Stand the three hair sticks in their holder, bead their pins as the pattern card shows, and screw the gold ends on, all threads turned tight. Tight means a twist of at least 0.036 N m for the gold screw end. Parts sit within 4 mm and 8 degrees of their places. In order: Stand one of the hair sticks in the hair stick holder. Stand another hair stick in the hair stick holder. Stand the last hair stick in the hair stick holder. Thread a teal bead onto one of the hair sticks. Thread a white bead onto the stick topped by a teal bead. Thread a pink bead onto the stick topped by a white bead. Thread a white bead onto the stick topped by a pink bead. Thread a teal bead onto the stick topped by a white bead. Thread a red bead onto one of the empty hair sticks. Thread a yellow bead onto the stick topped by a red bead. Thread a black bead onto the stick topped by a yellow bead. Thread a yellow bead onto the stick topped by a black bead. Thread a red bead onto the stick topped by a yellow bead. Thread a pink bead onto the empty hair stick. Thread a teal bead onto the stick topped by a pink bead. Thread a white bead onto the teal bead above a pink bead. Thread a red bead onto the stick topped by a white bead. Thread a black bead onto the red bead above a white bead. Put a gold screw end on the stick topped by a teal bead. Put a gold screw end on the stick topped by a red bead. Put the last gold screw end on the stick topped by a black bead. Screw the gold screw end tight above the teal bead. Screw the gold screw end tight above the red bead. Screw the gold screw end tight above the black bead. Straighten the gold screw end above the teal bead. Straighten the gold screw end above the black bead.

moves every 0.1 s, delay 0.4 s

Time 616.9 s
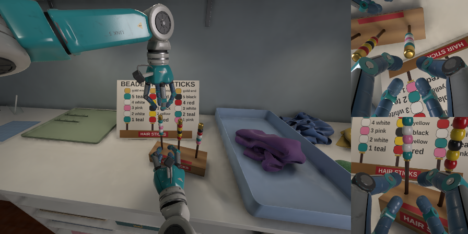C530 R492572319481499598569571514029t500478623i522500623m500521623r478500623e559551227 L490541340500600500405500469027t500520623i520500623m500480623r481500623e435494293 E500530

hold
Re506499509
Re511498520
R501498500e513496525
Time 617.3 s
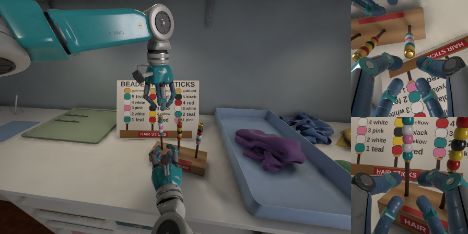C530 R491573320483500599570571512029t500478623i522500623m500521623r478500623e558550229 L490541340500600500405500469027t500520623i520500623m500480623r481500623e435494294 E500530

R501498501e511494527
Re509492528
Re507491528
R498500506e499490525 L499503497
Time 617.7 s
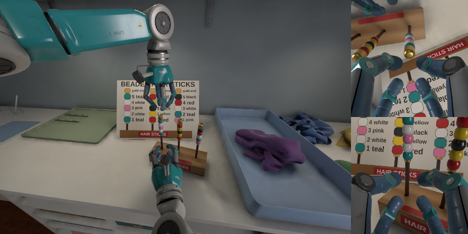C530 R491573319483500598570571513029t500478623i522500623m500521623r478500623e560550233 L490541340500600500405500469027t500520623i520500623m500480623r481500623e435494294 E500530

R494502518e488490520 L498510494
R491503525e480490516 L497515493
R492502525e480489516 L497516495
R494501522e483488517 L499514497
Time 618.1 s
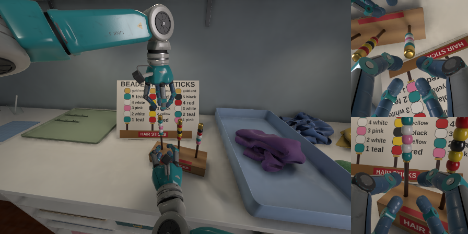C530 R491573319482500598570571513029t500478623i522500623m500521623r478500623e564547244 L490541340500600500405500469027t500520623i520500623m500480623r481500623e435494294 E500530

R495499520500500500500e485487518 L500513498
R497498515e489490513 L500509499
R499498507e495495506
hold
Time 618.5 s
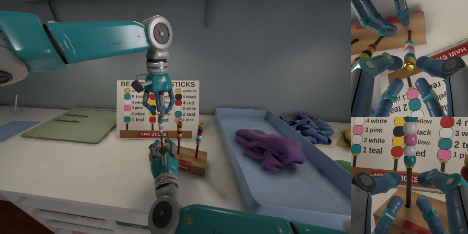C530 R488575329483500598570571512029t500478623i522500623m500521623r478500623e558542252 L489547338500600500405500469027t500520623i520500623m500480623r481500623e433498292 E500530

hold
hold
hold
Lt500496500i497500500m500504500r504500500
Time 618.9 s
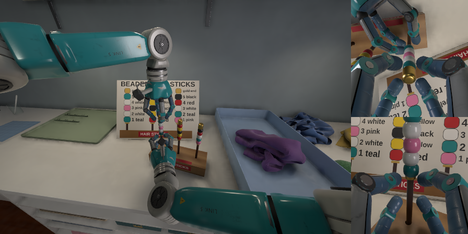C530 R487575335483500598570571512029t500478623i522500623m500521623r478500623e554538257 L489551338500600500405500469027t500520623i520500623m500480623r481500623e434500291 E500530

Lt500495500i496500500r505500500
L500499499t500495500m500505500r505500500
Lt500496500i496500500m500505500r504500500
Lt500497500i496500500
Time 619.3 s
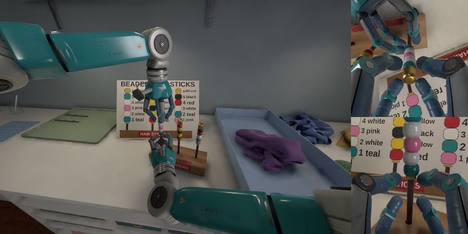C530 R487575335483500598570571512029t500478623i522500623m500521623r478500623e554538257 L489551338500600500405500469027t500520623i520500623m500480623r481500623e433500291 E500530

Lt500497499i497500499m500504498r505500498
Lt500494497i492500496m500509496r510500495
Lt500492496i490500495m500510495r512500494
Li491500496
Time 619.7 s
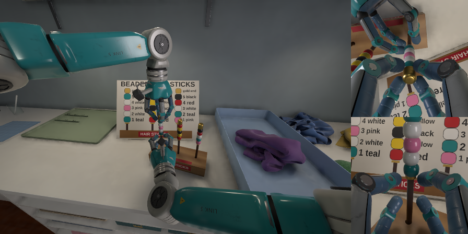C530 R487575335483500598570571512029t500478623i522500623m500521623r478500623e554538257 L489551338500600500405500469016t500515623i516500623m500485623r485500623e433500291 E500530

Lr509500496
Lt500494497
hold
L499498498
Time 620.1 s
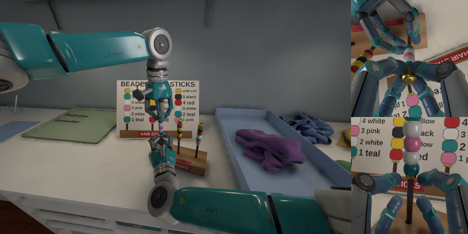C530 R487575335483500598570571512029t500478623i522500623m500521623r478500623e554538257 L489552338500600500405500469011t500512622i513500622m500488622r489500622e433500291 E500530

L499498497
L498499497
hold
hold
hold
